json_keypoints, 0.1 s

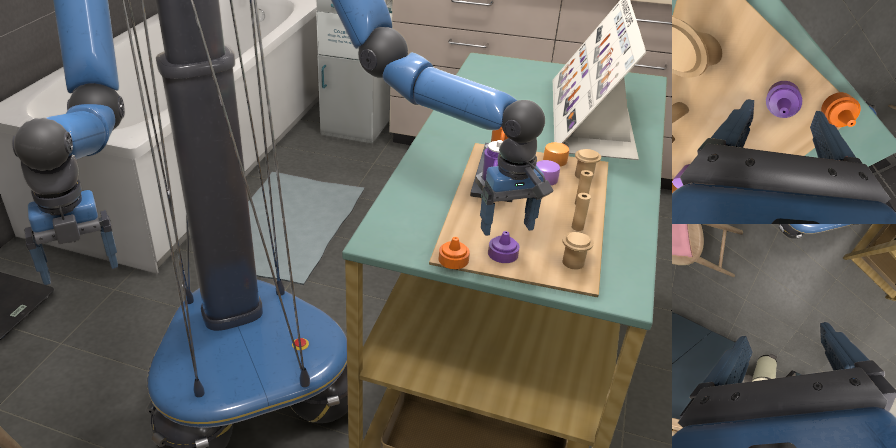R 481 -332 181, 0 0 -100, 0 100 0, 94. L 541 449 82, 0 0 -100, -21 -98 0, 78. Base. Camera 1465 -259 886, -76 29 -58, 37 93 -2
{"right": {"points": [480.6, -332.3, 301.1, 480.5, -389.3, 181.1, 480.6, -275.3, 181.1]}, "left": {"points": [540.4, 449.0, 201.9, 530.2, 400.7, 82.0, 550.8, 496.6, 81.7]}, "base": [0.0, 0.0, 0.000]}

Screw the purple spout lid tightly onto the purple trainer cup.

{"right": {"points": [480.7, -332.3, 301.1, 480.6, -389.3, 181.1, 480.6, -275.3, 181.1]}, "left": {"points": [540.7, 449.0, 194.5, 530.3, 400.7, 74.7, 551.1, 496.6, 74.4]}, "base": [-0.1, 0.1, 0.000]}
